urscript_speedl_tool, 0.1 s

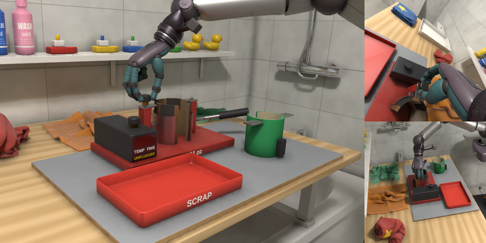R -85 164 827, 2 100 2, -90 2 -43, 21, tips 16 27 124, 24 62 125, 6 65 125, -10 41 57, -22 41 52. Camera 324, 1 26 96, 100 -4 0

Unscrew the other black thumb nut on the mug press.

speedl(in_tool([-0.004, -0.006, -0.003, -0.01, 0.00, -1.38]), a=5)
rq_move(238)
set_thumb([0.000, 0.000, 0.000])
set_index([0.000, 0.000, 0.000])
set_middle([0.000, 0.000, 0.000])
set_ring([0.000, 0.000, 0.000])
set_little([0.000, 0.000, 0.000])
